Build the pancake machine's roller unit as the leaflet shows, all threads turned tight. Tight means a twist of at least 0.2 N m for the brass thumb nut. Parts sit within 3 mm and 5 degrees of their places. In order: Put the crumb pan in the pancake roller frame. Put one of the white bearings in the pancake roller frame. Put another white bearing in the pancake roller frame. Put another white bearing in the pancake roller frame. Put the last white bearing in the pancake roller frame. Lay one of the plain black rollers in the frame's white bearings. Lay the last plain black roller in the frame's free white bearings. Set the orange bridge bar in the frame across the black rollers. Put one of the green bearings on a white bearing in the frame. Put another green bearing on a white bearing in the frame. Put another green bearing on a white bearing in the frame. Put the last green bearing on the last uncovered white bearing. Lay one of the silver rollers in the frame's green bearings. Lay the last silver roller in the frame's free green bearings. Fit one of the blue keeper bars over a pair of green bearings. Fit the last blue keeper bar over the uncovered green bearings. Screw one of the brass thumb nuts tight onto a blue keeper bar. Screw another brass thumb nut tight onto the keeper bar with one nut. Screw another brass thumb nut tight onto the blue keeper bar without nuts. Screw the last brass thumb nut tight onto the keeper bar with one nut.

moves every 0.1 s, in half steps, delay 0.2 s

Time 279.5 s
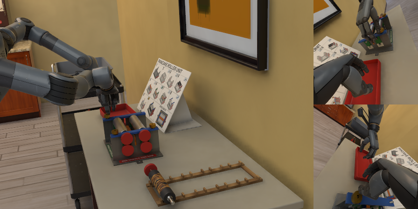C518 R438634659500600508506492599026t520530622i526572625m506572624r487541566e419577544 L427640705500600499418500557035t517478623i526428625m506427624r487460566e334545728

R470502471500476500500t499486502
R457500489500476500500t502487502
R455500508500476500500t506493502
R464498527500476502500t506498501 L496498503
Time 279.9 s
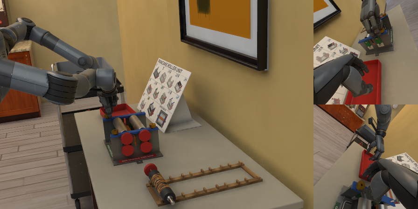C518 R435634652500600508489492599035t511521623i526572625m506572624r487541566e420574539 L429640705500600500418500557035t517478623i526428625m506427624r487460566e334546728

R484498535498478502500t504502500
R504500534498478500500t502505500
R519500527500478500500t500508500
R531498515502476498500t496508499
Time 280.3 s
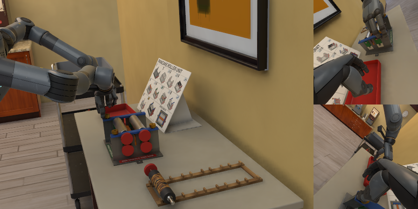C518 R429634657497600507472492596043t520513624i526572625m506572624r487541566e420574544 L428640705500600500418500557035t517478623i526428625m506427624r487460566e334545728

R538500499502476498500t494505499
R535502482500476500500t492499500
R524504465500478500500t493496500e502496500
R505502457500478500500t495492501 L501500496
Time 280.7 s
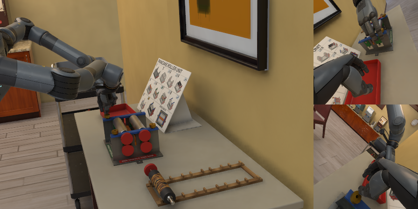C518 R433634660497600508456492589028t520528622i526572625m506572624r487541566e420575552 L427640705500600499418500557035t517478623i526428625m506427624r487460566e334545728

R486502456498476500500t498490502
R470502469498476502500t502490502 L499498496
R461500485500478502500t506495501
R460498505500478500500t507500500 L496498501
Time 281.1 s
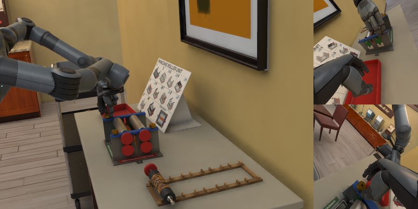C518 R434634652495600507441492580036t510520623i526572625m506572624r487541566e420574550 L428641705500600499418500557035t517478623i526428625m506427624r487460566e334545728

R467500520498476500500t506504500
R481500532498476500500t504508500 L499500504
R498500535500478500500t501511499
R517500529500478500500t496511499
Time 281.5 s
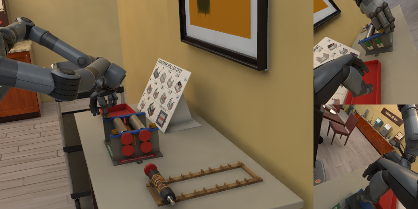C518 R426634653494600505428492569044t520512624i526572625m506572624r487541566e420575553 L428640704500600500418500557035t517478623i526428625m506427624r487460566e334545728

R530500521502476500500t490512499
R537500504500474500500t489504499
R534504484500476500500t492497500
R523502468500476500500t495493501
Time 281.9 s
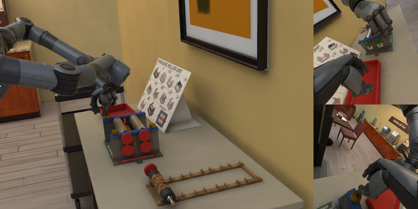C518 R429634658493600505417492555026t520530622i526572625m506572624r487541566e418574565 L427640705500600500418500557035t517478623i526428625m506427624r487460566e334545728

R512500455500478498500t497491501 L501498494
R509502462494488491500t501490502
R515506469491496485500t505488502e511484482 L501498494
R511504480494500489500t508493502e508486486
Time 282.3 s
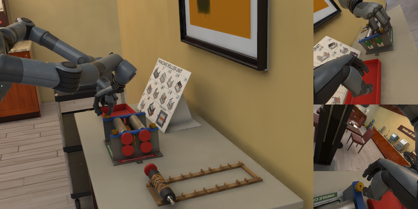C518 R433634653494600504409493541028t507528621i526572625m506572624r487541566e418573569 L428641706500600499418500557035t517478623i526428625m506427624r487460566e334545728

Rt505498500
R500500502t503502500 L498500502
R499500506 L495502507
L497500505
